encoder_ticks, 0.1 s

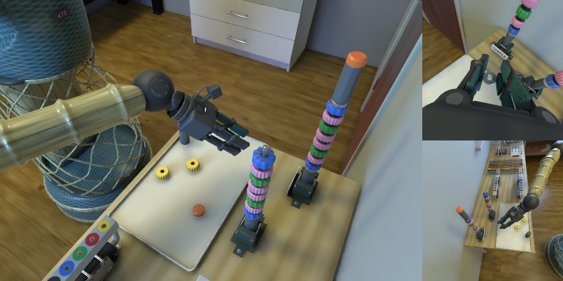R joints 81 49 88 115 41 50 56, 817 -88 140, 69 35 -64, 45 -89 0, 27. Torso joints 566. Camera 995 -513 663, -33 57 -75, 87 49 -2
2971,2606,3055,3355,2519,2614,2686,27,566

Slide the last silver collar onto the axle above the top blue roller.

3026,2637,3056,3353,2599,2611,2638,19,562
